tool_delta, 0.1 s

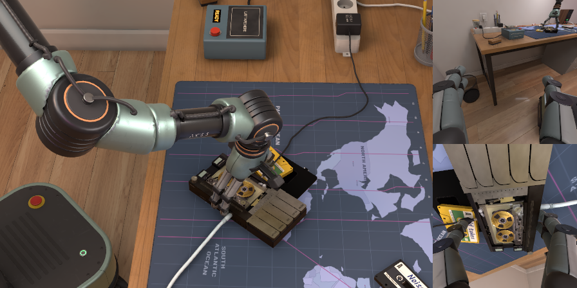R 7 1100 867, -11 98 14, -71 2 -70, 117, tips 0 -74 144, 12 60 148, -12 61 148. L -473 1059 1667, 85 27 -46, -49 4 -87, 126, tips 0 75 145, 12 -74 147, -12 -74 147. Camera 1137, -3 75 67, 100 4 0

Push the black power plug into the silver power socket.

R503506508494500502435t500541504i500477501m500477501 L500499501500500500500
